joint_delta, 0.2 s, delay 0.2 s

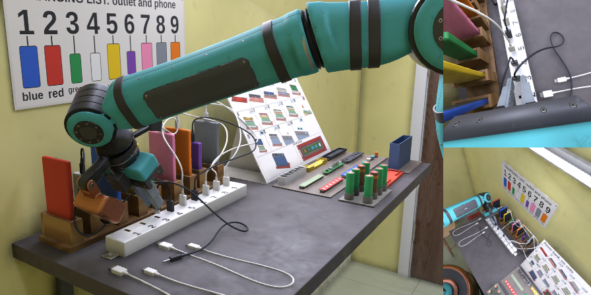R joints -32 11 98 -31 86 -62, 674 252 68, 10 -55 -83, -98 -19 0, 15. Base. Camera -55 753 384, 71 -67 -23, -69 -73 -1

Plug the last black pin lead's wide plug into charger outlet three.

R499502505500494505485 B500500500
